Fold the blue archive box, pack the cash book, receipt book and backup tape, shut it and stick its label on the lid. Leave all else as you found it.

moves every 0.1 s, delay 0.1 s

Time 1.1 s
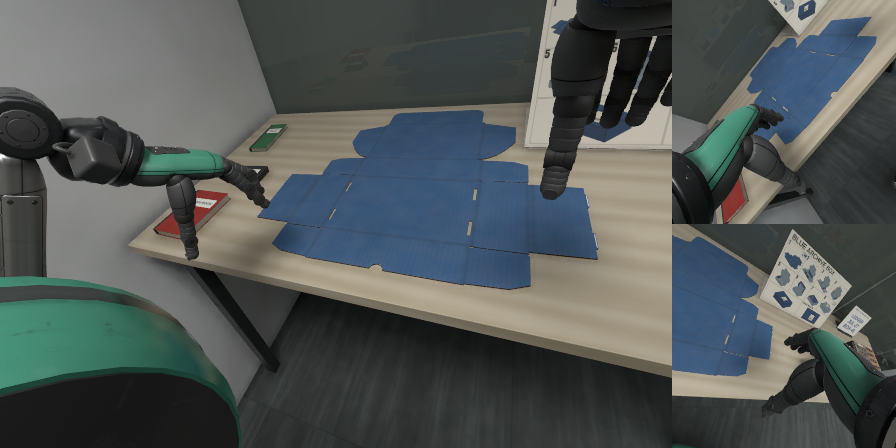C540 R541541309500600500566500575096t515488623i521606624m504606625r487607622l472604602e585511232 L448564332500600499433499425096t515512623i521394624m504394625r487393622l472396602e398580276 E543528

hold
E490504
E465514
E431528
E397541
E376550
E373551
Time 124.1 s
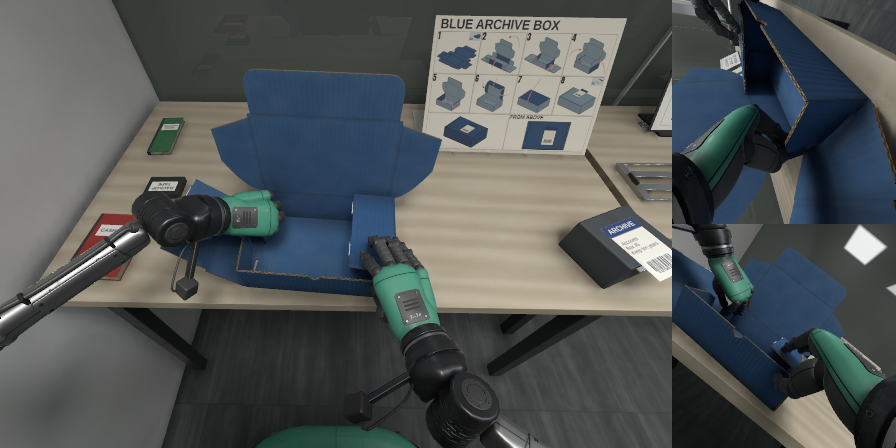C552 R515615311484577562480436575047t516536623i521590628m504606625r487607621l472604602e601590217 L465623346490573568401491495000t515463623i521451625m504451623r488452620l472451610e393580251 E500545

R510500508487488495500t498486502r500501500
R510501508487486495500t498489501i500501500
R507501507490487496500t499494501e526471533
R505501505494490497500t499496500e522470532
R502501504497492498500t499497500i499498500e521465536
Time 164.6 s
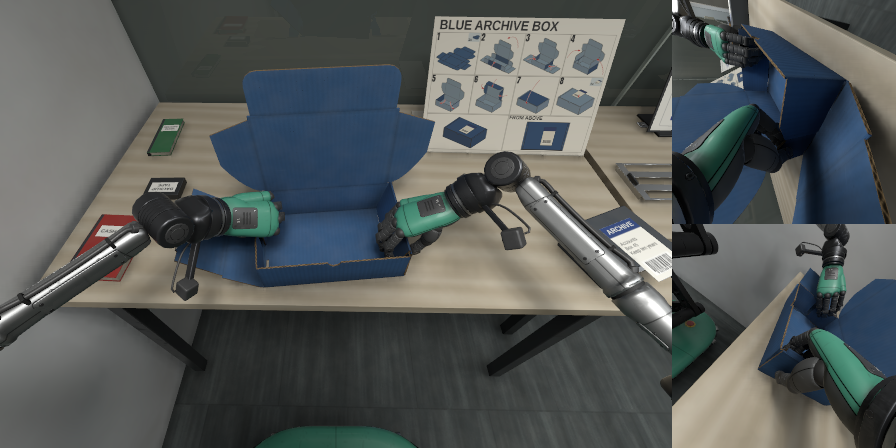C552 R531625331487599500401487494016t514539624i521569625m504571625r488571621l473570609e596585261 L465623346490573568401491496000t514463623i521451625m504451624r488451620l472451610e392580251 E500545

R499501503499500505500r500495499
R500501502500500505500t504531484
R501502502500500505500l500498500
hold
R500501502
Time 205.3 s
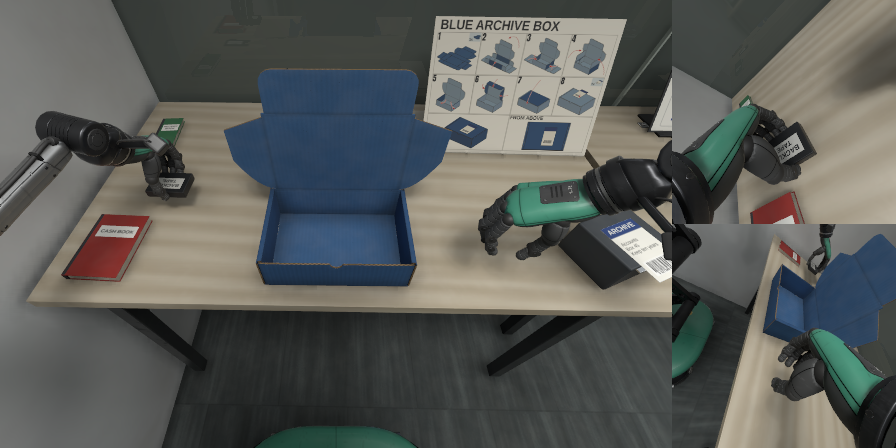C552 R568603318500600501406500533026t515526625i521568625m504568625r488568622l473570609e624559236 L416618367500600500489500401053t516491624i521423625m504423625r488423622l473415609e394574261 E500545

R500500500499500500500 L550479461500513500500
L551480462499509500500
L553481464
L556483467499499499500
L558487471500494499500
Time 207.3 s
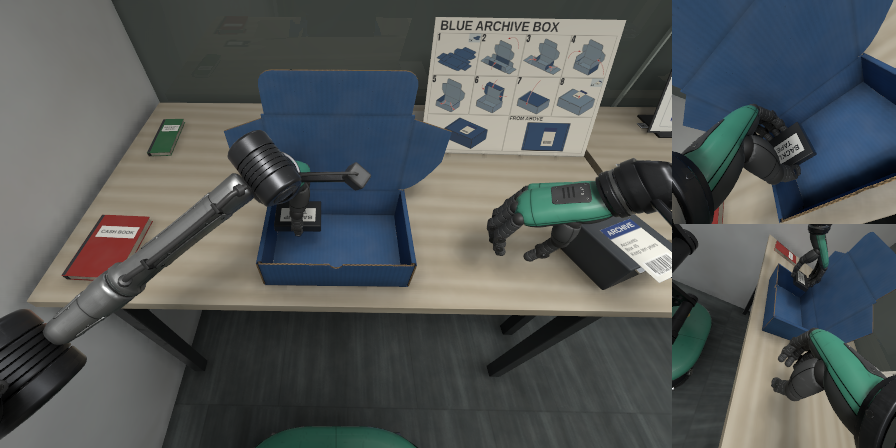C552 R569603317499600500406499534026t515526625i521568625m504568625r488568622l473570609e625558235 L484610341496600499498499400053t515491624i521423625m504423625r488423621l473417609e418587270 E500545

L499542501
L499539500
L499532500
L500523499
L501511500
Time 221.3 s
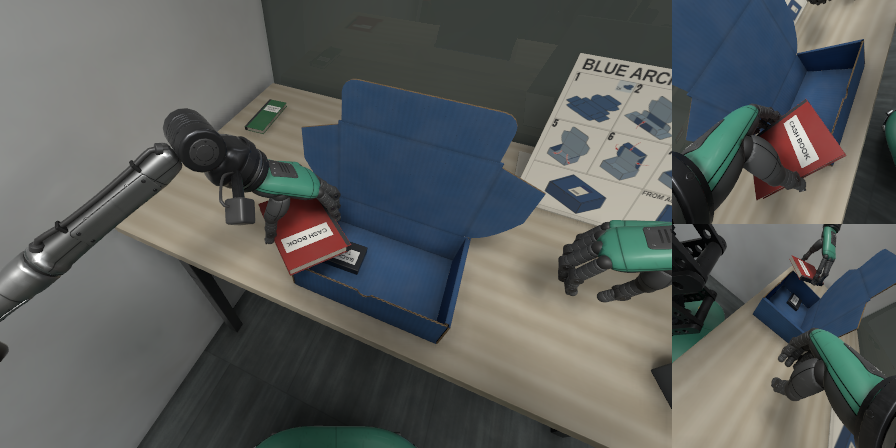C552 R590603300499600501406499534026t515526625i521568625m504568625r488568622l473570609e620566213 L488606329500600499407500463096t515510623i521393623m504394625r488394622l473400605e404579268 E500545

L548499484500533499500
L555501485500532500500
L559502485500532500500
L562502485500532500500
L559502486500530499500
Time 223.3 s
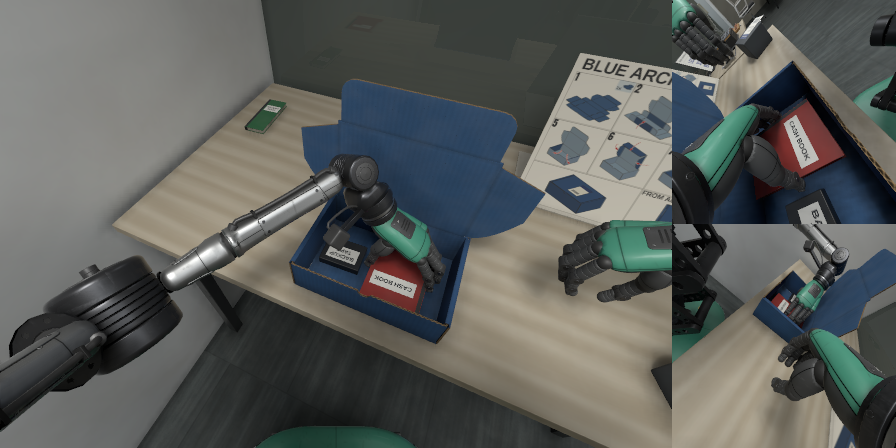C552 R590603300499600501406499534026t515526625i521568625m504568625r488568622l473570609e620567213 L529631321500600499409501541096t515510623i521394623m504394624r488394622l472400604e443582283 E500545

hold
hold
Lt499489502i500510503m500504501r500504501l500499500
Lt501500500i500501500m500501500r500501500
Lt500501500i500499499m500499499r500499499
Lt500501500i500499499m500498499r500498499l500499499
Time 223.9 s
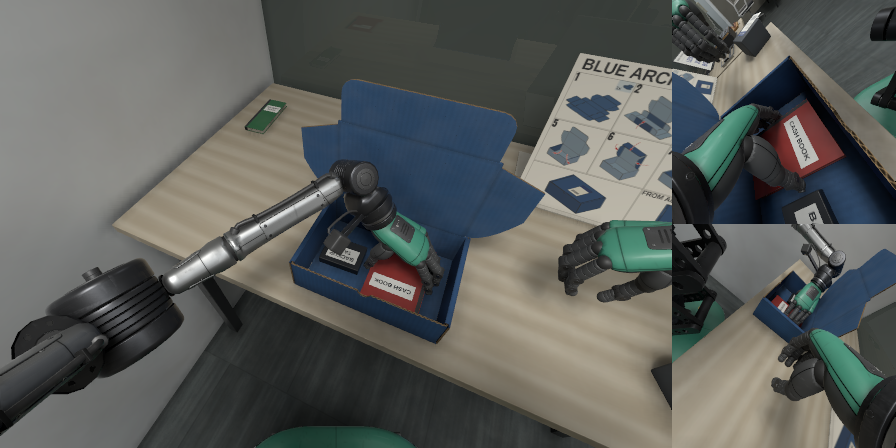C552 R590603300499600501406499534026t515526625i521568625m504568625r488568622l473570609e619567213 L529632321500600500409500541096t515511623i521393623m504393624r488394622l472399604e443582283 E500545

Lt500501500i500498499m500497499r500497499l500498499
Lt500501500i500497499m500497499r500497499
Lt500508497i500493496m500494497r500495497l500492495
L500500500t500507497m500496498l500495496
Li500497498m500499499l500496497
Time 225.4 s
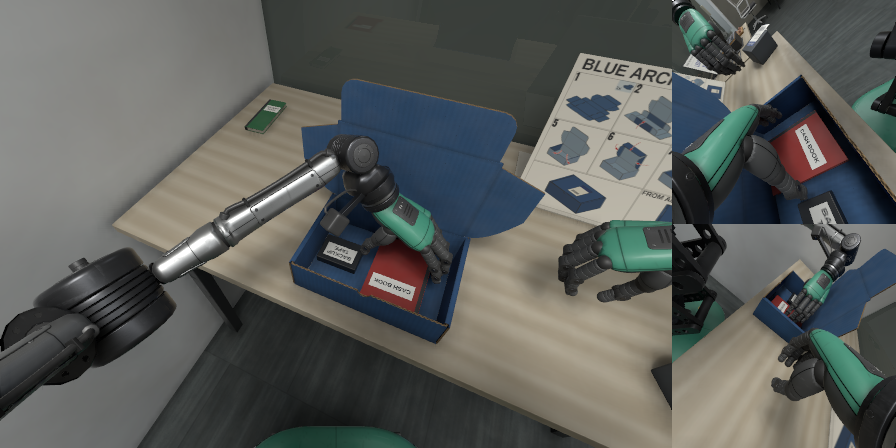C552 R590603300499600501406499534026t515526625i521568625m504568625r488568622l473570609e619567213 L528618321501600500408501540096t515518620i521388621m504388622r488387618l472390598e441580285 E500545

L462467510502487494500
L446479515502481492500
L437487519502476490500
L433493521503474489500
L432498522503472489500
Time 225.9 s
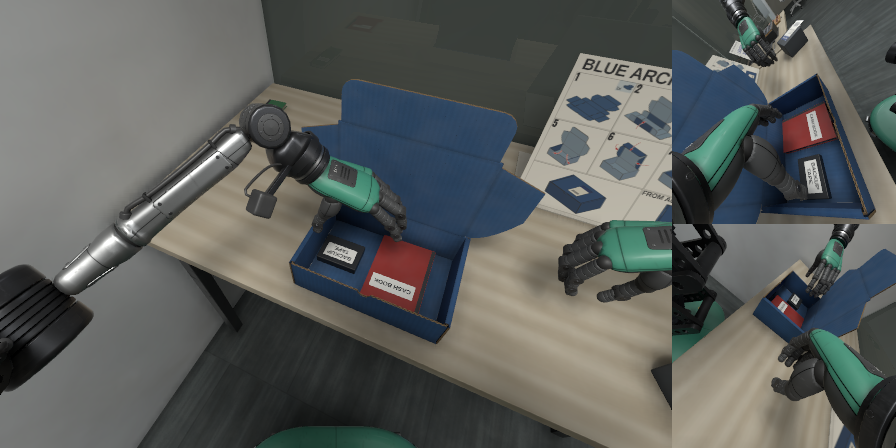C552 R590603300499600501406499534026t515526625i521568625m504568625r488568622l473570609e620567213 L506605328513599505401512512096t515518620i521388621m504388622r488387618l472390598e420580279 E500545

L433502524503471489500
L434505526502470488500
L436506528502470489500
L437506530502469490500
L440506533502469492500
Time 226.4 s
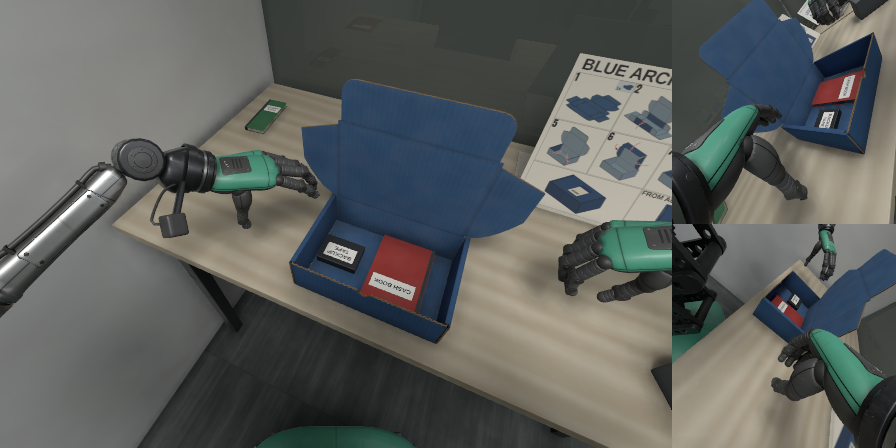C552 R590603301499600501406499534026t515526625i521568625m504568625r488568622l473570609e620567213 L473606341525595520412531463096t515518620i521388621m504388622r488387618l472390598e397581257 E500545

L441507536502468493500
L443507539502468494500
L444507540502467494500
L444506541502467495500
L445506541502467495500
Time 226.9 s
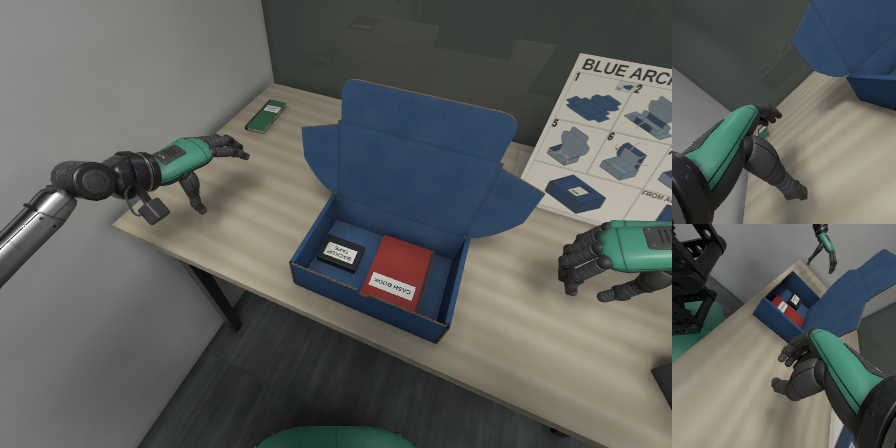C552 R590603301499600501406499534026t515526625i521568625m504568625r488568622l473570609e620567213 L443609360521591536449542425096t515518620i521388621m504388622r488387618l472390598e392580247 E500545

L457506532502474496500
L477504517501486498500
hold
hold
hold
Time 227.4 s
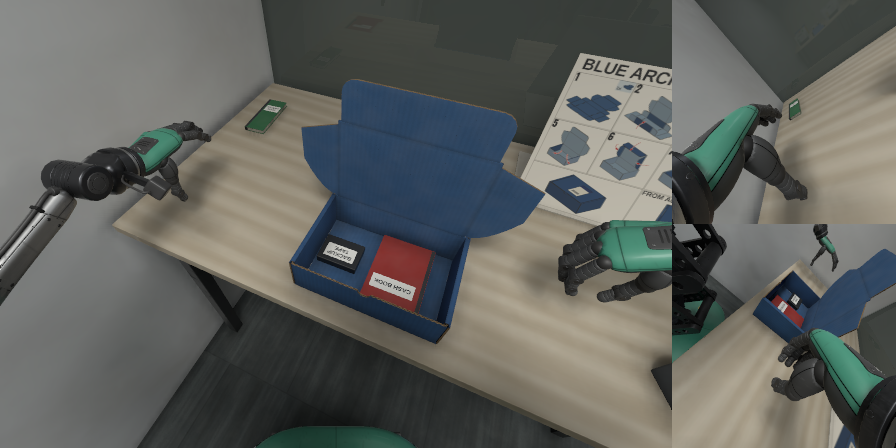C552 R590603300499600501406499534026t515526625i521568625m504568625r488568622l473570609e620566213 L428611371513589543474545414096t515518620i521388621m504388622r488387618l472390598e396584248 E500545

L501500500500500500500
B500501499
B502504493
B507510481
B513518467
B518526453
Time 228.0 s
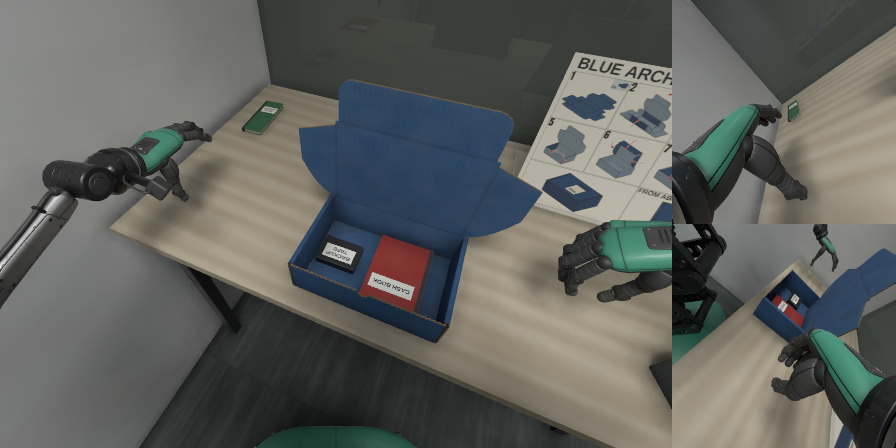C552 R590603301499600501406499534026t515526625i521568625m504568625r488568622l473570609e619567214 L428611371513589543474545414096t515518620i521388621m504388622r488387618l472390598e396585249 E500545

B523532441
B527536431
B530539425
B531541421
B532542419
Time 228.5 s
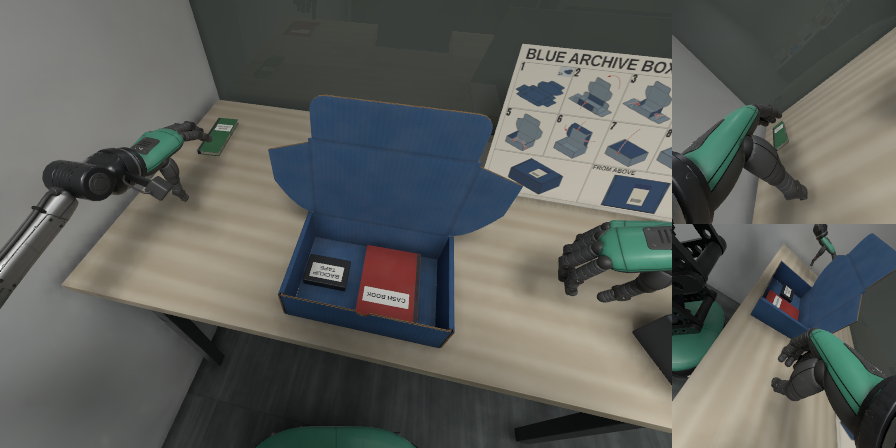C552 R590603301499600501406499534026t515526625i521568625m504568625r488568622l473570609e620567214 L429611371513589543474545414096t515518620i521388621m504388622r488387618l472390598e397585249 E500545

B532541420
B530539424
B527535432
B523530441
B518525453
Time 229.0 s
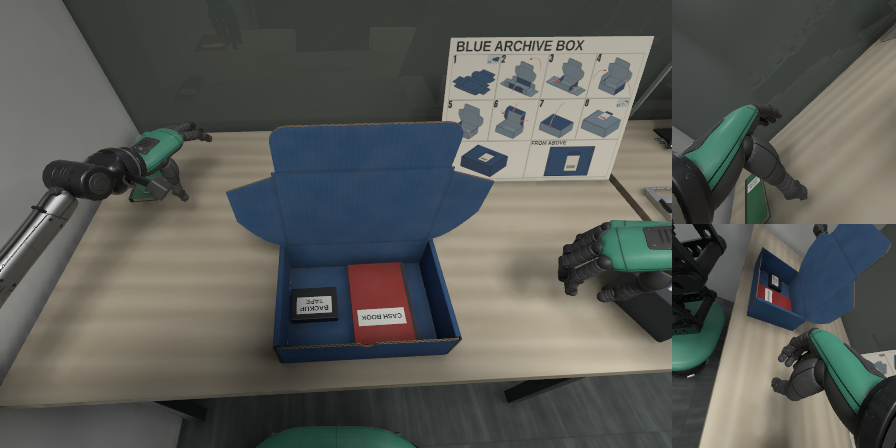C552 R590603300499600501406499534026t515526625i521568625m504568625r488568622l473570609e620567213 L429611371513590543474545414096t515518620i521388621m504388622r488387618l472390598e397585248 E500545

B513518466
L501499499 B507511480
hold
hold
hold
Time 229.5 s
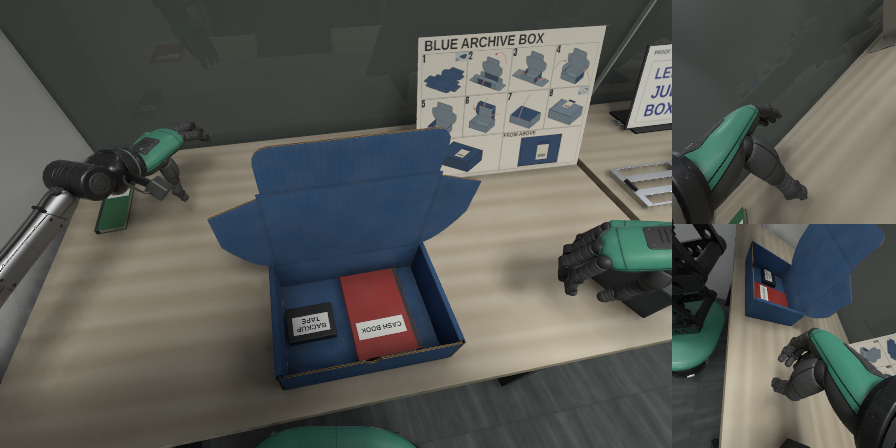C552 R590603300499600501406499534026t515526625i521568625m504568625r488568622l473570609e620566213 L429612371513590542474544414096t515518620i521388621m504388622r488387618l472390598e397585248 E500545

hold
hold
Lt510502500i500505503m500506503r500506503l500504503
Lt515493503
Lt515490503i500505503l500505503
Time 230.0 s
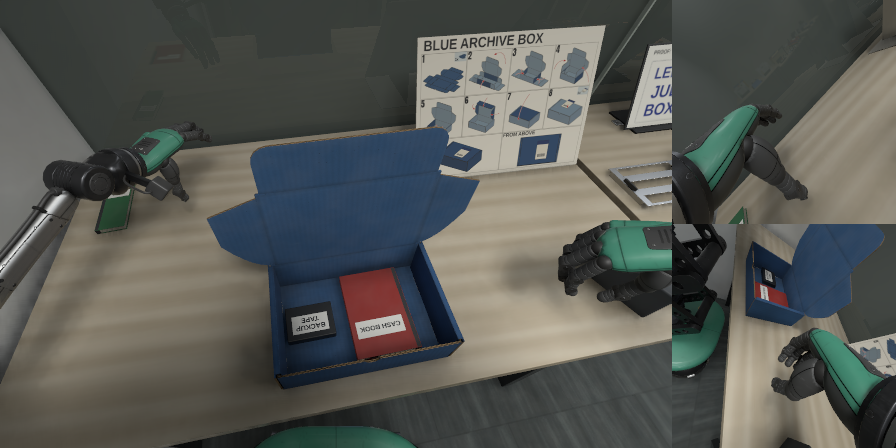C552 R590603300499600501406499534026t515526625i521568625m504568625r488568622l473570609e620566213 L429611371513589543474545414096t517519620i521389621m504389623r488388619l472391599e397585248 E500545

Lt515484503i500504502
Lt513474504i500502501
Lt511475502l501501501
Lt509479500l501502501
Lt508486498l500501501
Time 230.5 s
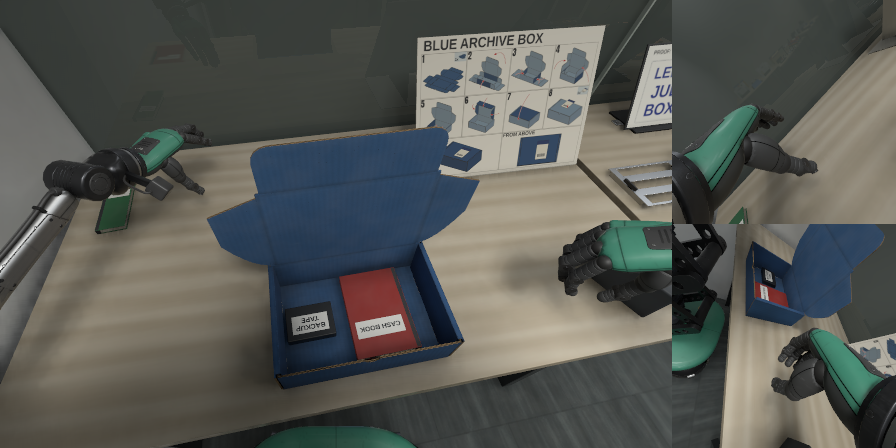C552 R590603301499600501406499534026t515526625i521568625m504568625r488568622l473570609e620566213 L429611371513589543474545414083t541492626i521395624m504394625r488393621l472396602e397585248 E500545

Lt505488497l499499499
Lt503490497
Lt503492497
Lt503495498
Lt503497498
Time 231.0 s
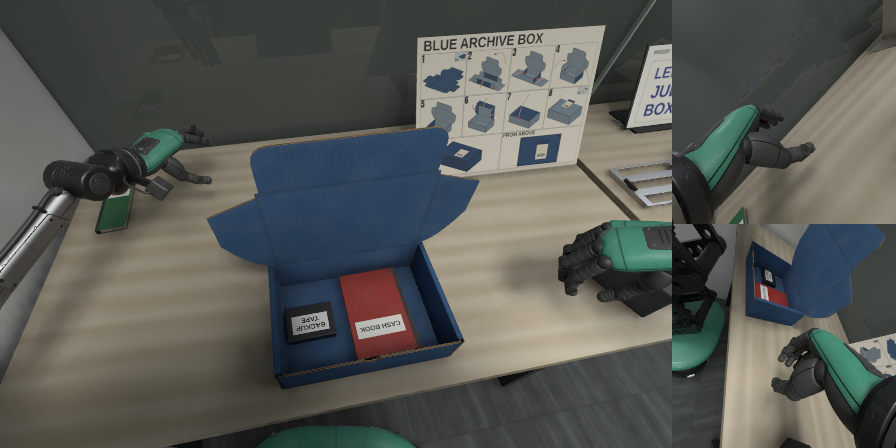C552 R590603301499600501406499534026t515526625i521568625m504568625r488568622l473570609e620567213 L429611371513589543474545414063t549472622i521395624m504394625r488393621l472399604e397585248 E500545

L486505502500495500500t504498498
L462514505500487500500t505499498
L442522507500480500500t505500499
L434525507500477500500t505500498
L433525508500476500500t505499498
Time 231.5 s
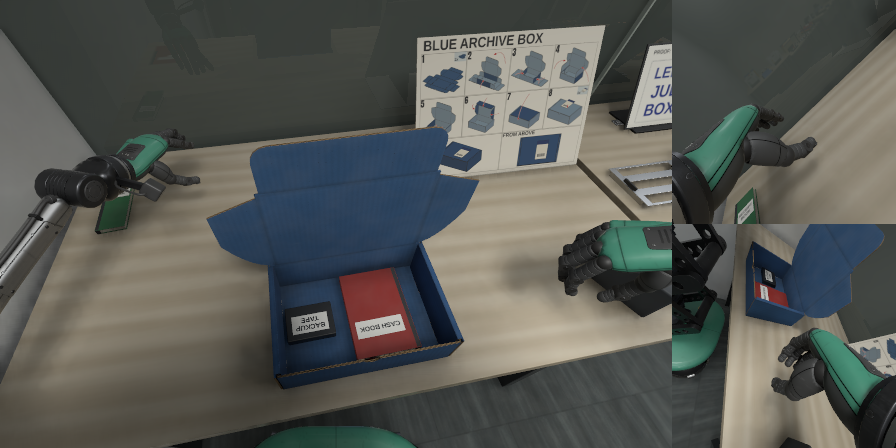C552 R590603301499600501406499534026t515526625i521568625m504568625r488568622l473570609e619567213 L416616372507590544488545411060t556469619i521395624m504394625r488393621l472399604e398586247 E500545

L433525508500476501500t505499498
L434525509500476501500t505499498
L433525509500476501500t504499498
L448520507500481501500t504499498
L473510503500489501500t504499497
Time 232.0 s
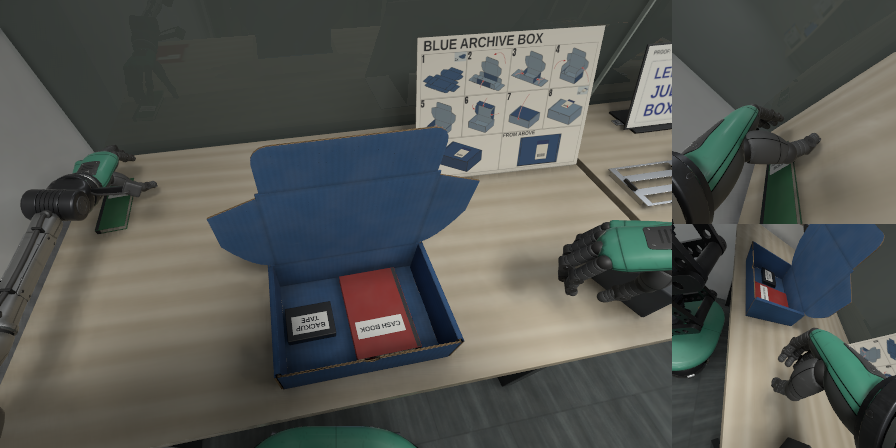C552 R590603301499600501406499534026t515526625i521568625m504568625r488568622l473570609e620567213 L382629376489590543523544413059t564468616i521395624m504394625r488393621l472399604e407591252 E500545

Lt504499497
Lt504500497
L500499500t504500498
Lt504515499
Lt510498494
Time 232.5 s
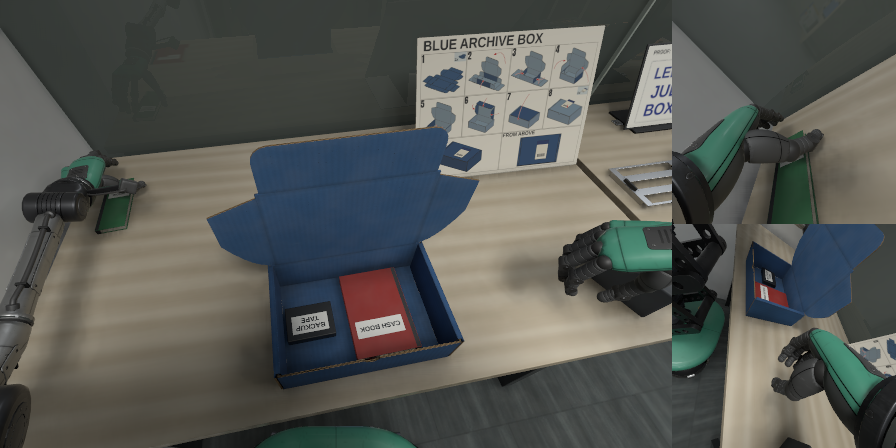C552 R590603301499600501406499534026t515526625i521568625m504568625r488568622l473570609e619567214 L375631377484590541531544416058t570467611i521395624m504394625r488393621l472396602e410592255 E500545

Lt512494491
Lt512488490l501500500
Lt511492489
Lt510494489
Lt510495488
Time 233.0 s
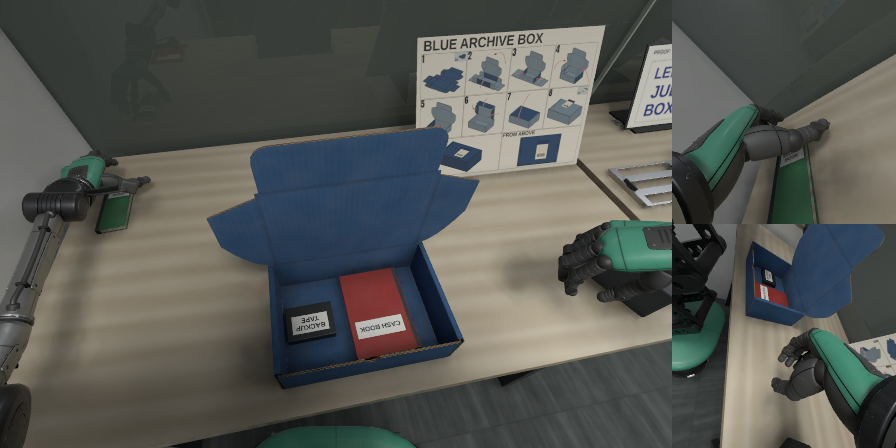C552 R590603301499600501406499534026t515526625i521568625m504568625r488568622l473570609e620567213 L375631377484590541531544416053t587462600i521395624m504394625r488393621l471396602e410592255 E500545

Lt509495488
Lt508495488
Lt506495489
Lt505495491
Lt503496492
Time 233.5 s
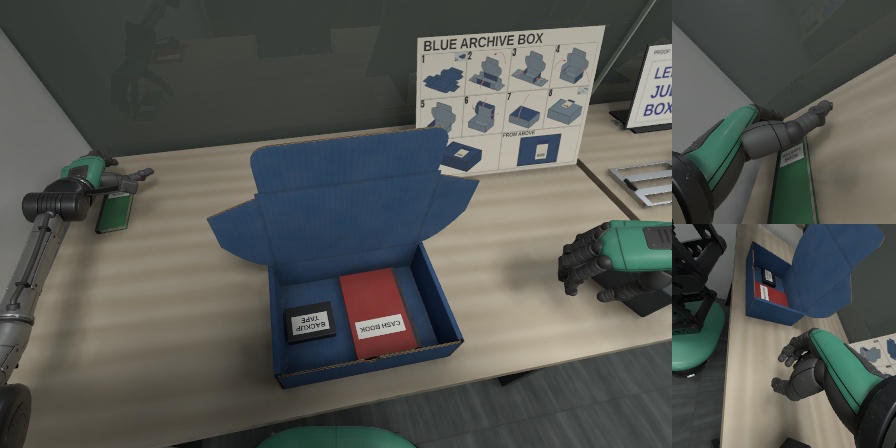C552 R590603301499600501406499534026t515526625i521568625m504568625r488568622l473570609e620567213 L375631377484590541531544416045t601454581i521395624m504394625r488393621l471396602e410592255 E500545

Lt503497493
Lt502497494
L500505500t502498496
L499513499t501498496
L499520499
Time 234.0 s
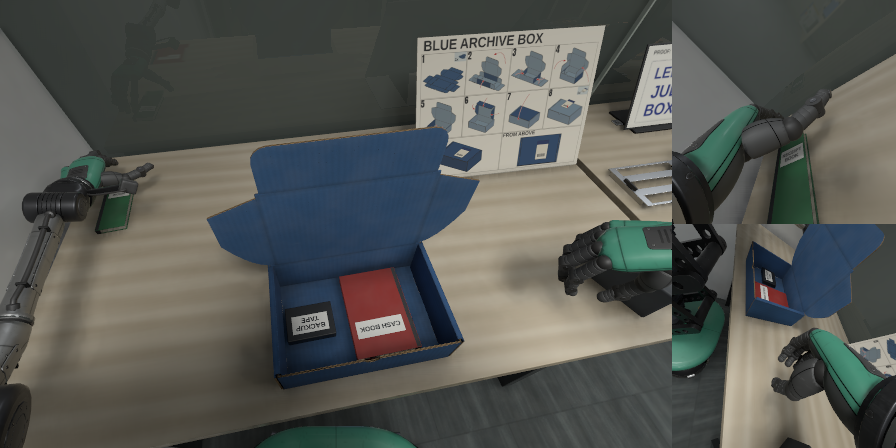C552 R590603301499600501406499534026t515526625i521568625m504568625r488568622l473570609e620567213 L375632377484590541531544416040t606449570i521395624m504394625r488393621l471397603e410592255 E500545

L499522499
L502517497t500499499
L506509492500498500500
L510502486500496500500
L513499482500494500500t501501499
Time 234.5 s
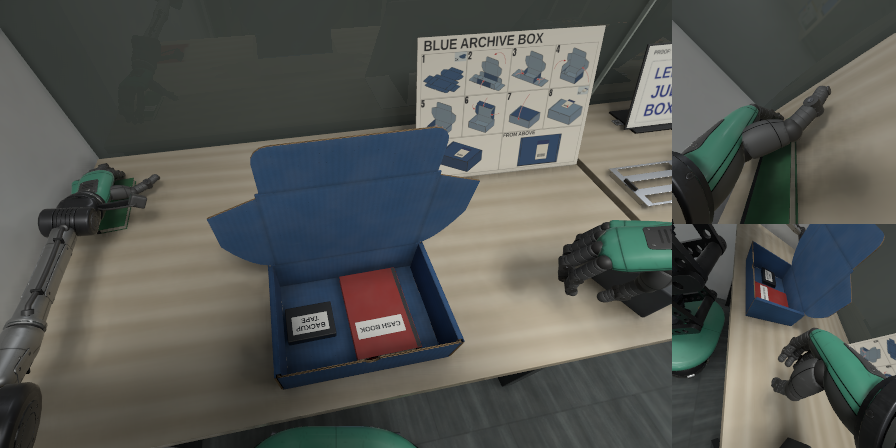C552 R590603300499600501406499534026t515526625i521568625m504568625r488568622l473570609e620566213 L376640375484590541532544416038t606447567i521395624m504394625r488393621l471397603e413593255 E500545

L515500479500494500500
L518500476500493500500t501501499
L520500474500492500500r499502501
L521500474500491500500t501500499r499503502e527513477
L522500475500492500500r499504502e518509476
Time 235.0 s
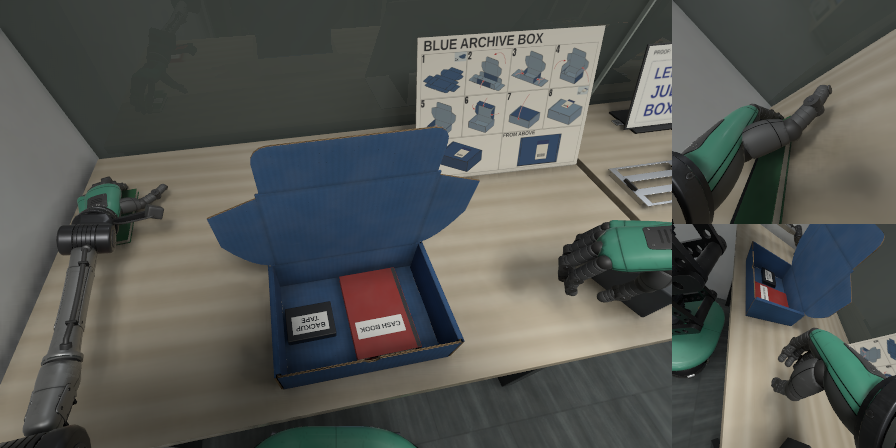C552 R590603300499600501406499534026t515526625i521568625m504568625r488568622l473570609e620566213 L384640364479590540541545420039t607448566i521395624m504394625r488392621l471397603e426602245 E500545

L523500477500492500500e512506476
L525500477500492500500t501501499r501502500e512505477
L525500478500492500500r502501499e509504478
L520500482500494500500t501501499r502499499e505502483
L510500491t501501499r501497499e501501492
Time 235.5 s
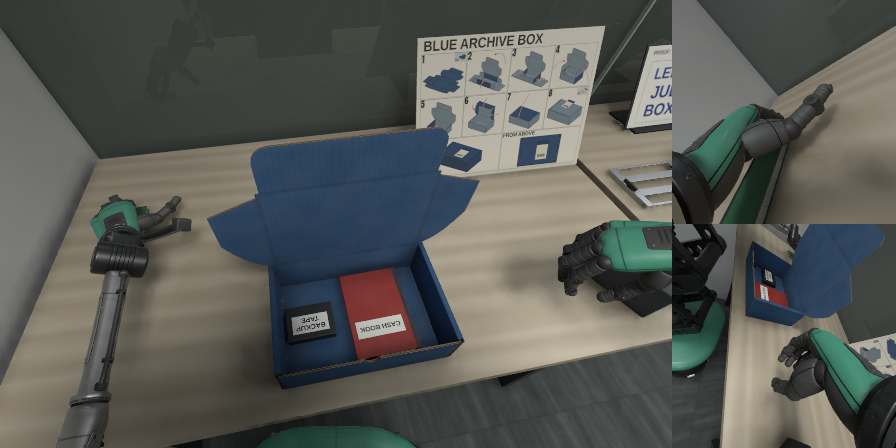C552 R590603301499600501406499534026t515526625i521568625m504568625r488568622l473570609e620566213 L396640352474589537552545427040t609448564i521395624m504393625r487396622l471397603e433606233 E500545

Lt501501499r500498500
Lt501501499r499499500
Lt501501499
Lt501501499
Lt501501499
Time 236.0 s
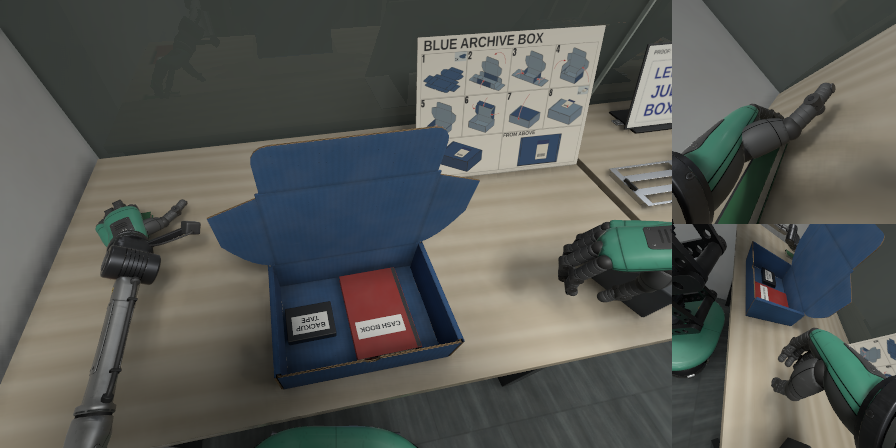C552 R590603300499600501406499534026t515526625i521568625m504568625r488568622l473570609e620566213 L398640350473589536553545428042t611451562i521395624m504393625r488393622l471397603e434606231 E500545

L499498501t501501499
L498496503499501499500t501501499e488498502
L496490500496505498500t501501499e473494499
L496482494491512496500t502502498
L497475489487518494500
L499473486485522493500
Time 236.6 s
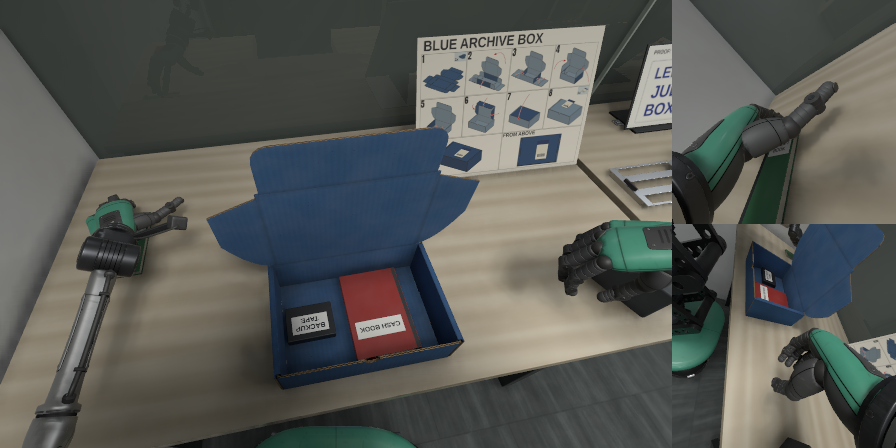C552 R590603301499600501406499534026t515526625i521568625m504568625r488568622l473570609e620567213 L396635349479593531547537420044t613453560i521395624m504394625r488393622l471397603e424604230 E500545

L500474486485525493500t501501498
L501479488486527495500
L501484492488529497500t501500499
L500489495490531500500t500499499
L499492497492532501500t500499499
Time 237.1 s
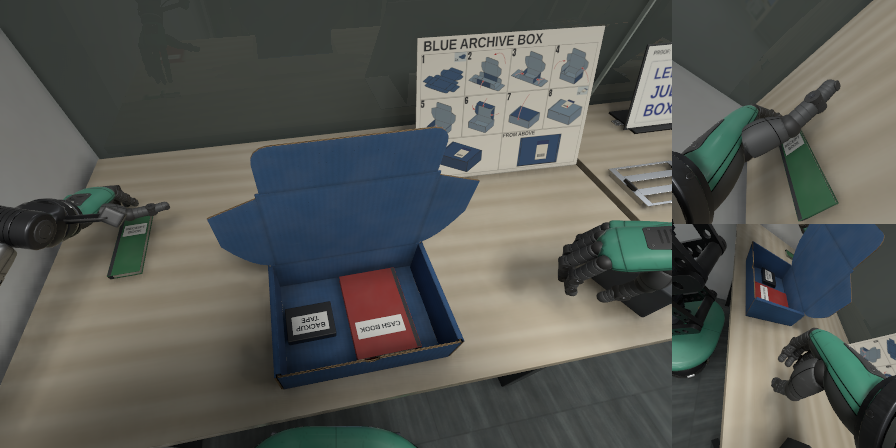C552 R590603301499600501406499534026t515526625i521568625m504568625r488568622l473570609e620567213 L397625343497599513509514401045t614454558i521395624m504394625r487393622l471397603e397589228 E500545

L499495498493533501500t500499499
L499495498493533501500t500499499e484479518
L500505500500498498500
Lt500499499
hold
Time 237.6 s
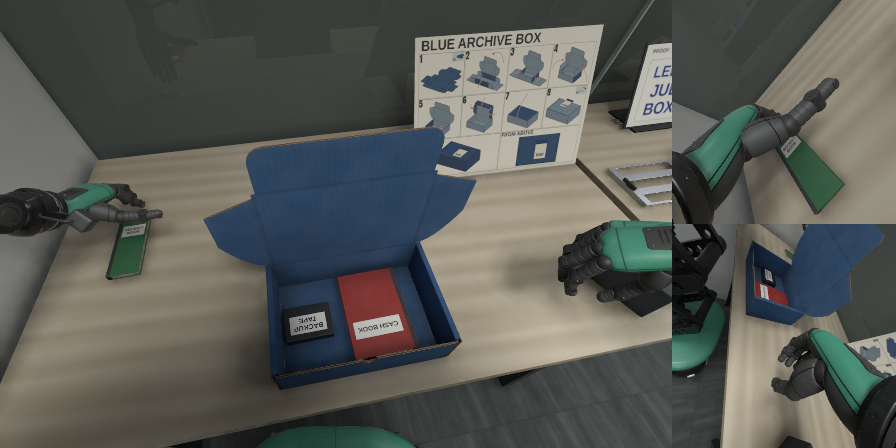C552 R589604301499600501406499534026t515526625i521568625m504568625r488568622l473570609e618567213 L396623342498600509488509401043t614452557i521395624m504394625r487393622l471397603e388581231 E500545

L501505499500499498500t501500499
Lt501500499
L496500500500500500500t501500499
Lt500500498e505506501
Le509509501
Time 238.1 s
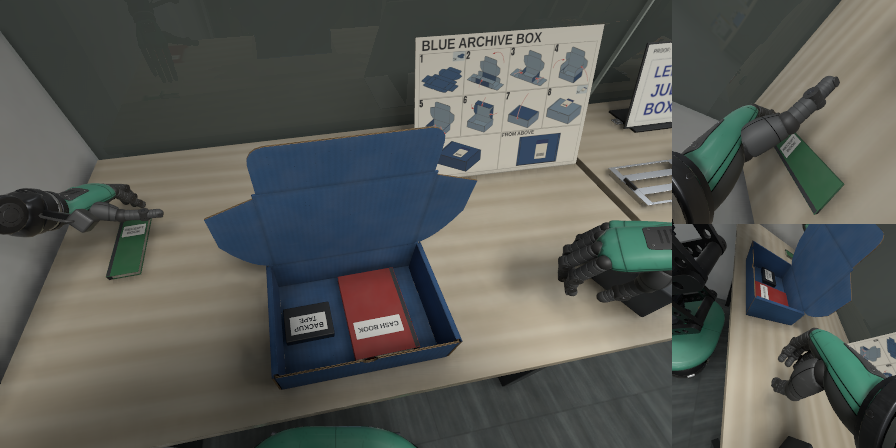C552 R589604301499600501406499534026t515526625i521568625m504568625r488568622l473570609e618567213 L397623342498600509488508401043t615452555i521395624m504394625r487393622l471397603e388581231 E500545

Lt500499499
R500500500 Lt500498499
hold
Lt500499499
Lt500500499
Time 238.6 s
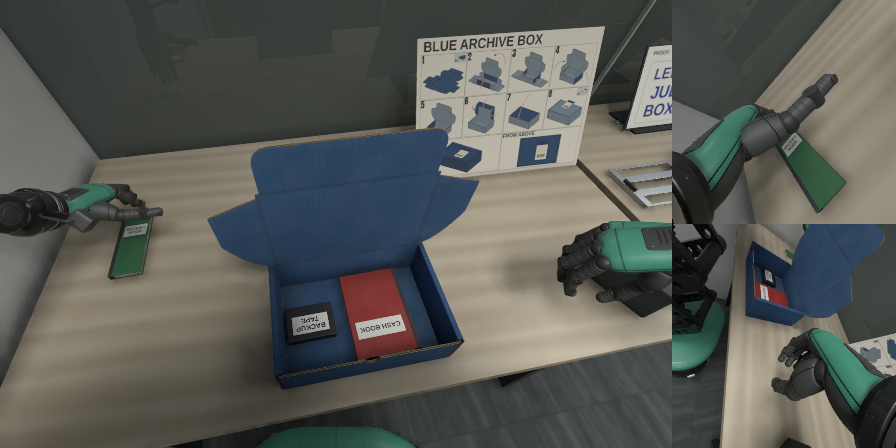C552 R590604301499600501406499534026t515526625i521568625m504568625r488568622l473570609e619567214 L397624342498600509488508401041t615450553i521395624m504394625r487393622l471397603e392584231 E500545

Le504504500
Lt500500499e513513502
L500499500t500499499e522521504
L500500500t500499499e527523506
Lt500499499e529522507
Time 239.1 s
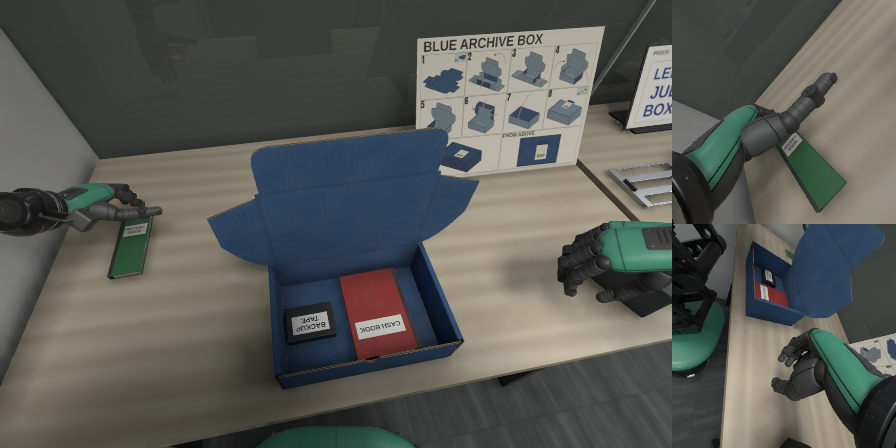C552 R590603301499600501406499534026t515526625i521568625m504568625r488568622l473570609e620567213 L397624342499600509488508401041t615450552i521395624m504394625r487393622l471397603e397588232 E500545

L499500500t500500499e527518508
Le518511505
hold
Lt500500499
hold
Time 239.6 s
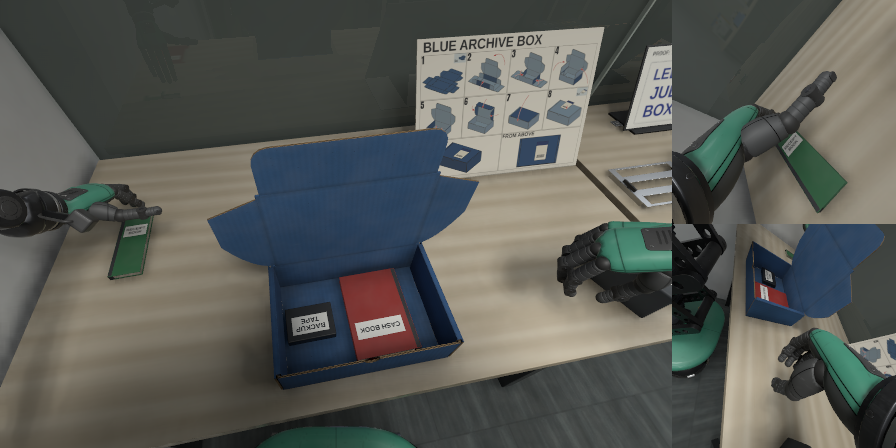C552 R590604301499600501406499534026t515526625i521568625m504568625r488568622l473570609e620567214 L397624343499600509488508401040t615449550i521395624m504394625r487393622l471397603e407596235 E500545

Lt500499499
Lt500499499
Lt500501501
Lt497519522
Lt479539548
Lt451549561
Lt420543550
Lt420527526
